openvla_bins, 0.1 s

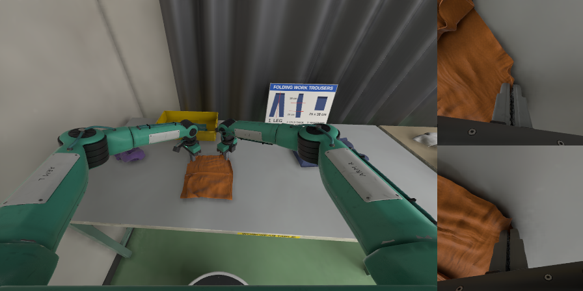R 46 68 844, 1 74 68, 70 -48 52, 2. L -146 74 837, 0 74 67, -71 -48 52, 3. Base. Head 0 42. Camera 631, 0 -74 -67

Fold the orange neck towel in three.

128 128 127 128 127 128 0 128 128 127 129 129 128 13 128 128 128 128 128
